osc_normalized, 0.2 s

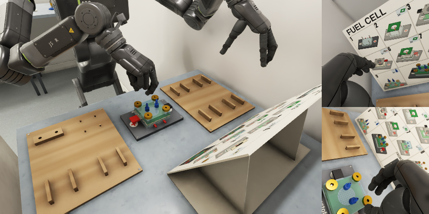R 482 -31 136, 1 4 -100, 79 62 3, 23, tips 15 28 124, 24 66 126, 6 66 126, -10 41 66, -21 39 60. L 618 225 235, 0 0 -100, -94 -33 0, 96, tips 15 12 123, 21 -106 124, 4 -106 125, -13 -107 122, -28 -105 102. Base. Camera 889 -249 446, -63 45 -64, 56 83 3

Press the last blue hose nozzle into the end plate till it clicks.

[-0.003, -0.013, 0.031, -0.019, 0.007, -0.206, 0.52, 0.000, 0.000, 0.000, 0.000, 0.000, 0.000, 0.000, 0.000, 0.000, 0.000, 0.000, 0.000, 0.000, 0.000, 0.000, 0.000, 0.000, 0.000, 0.000, 0.000, 0.000, -1.00, 0.000, 0.000, 0.000, 0.000, 0.000, 0.000, 0.000, 0.000, 0.000, 0.000, 0.000, 0.000, 0.000, 0.000, 0.000, 0.000, 0.000, 0.000]
